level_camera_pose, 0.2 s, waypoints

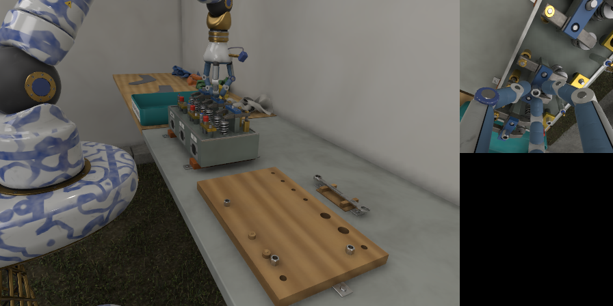R -32 194 901, 0 100 0, -91 0 -41, 19, tips 0 -18 147, 15 8 147, -15 9 147. Base. Camera 354, 2 41 91, 100 -4 0
R492548475500600500409500459019t500500500i500500500m500500500 B500500500

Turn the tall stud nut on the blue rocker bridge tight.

R492548475500600500409500460018t500502500i498499500m502499500 B501500500
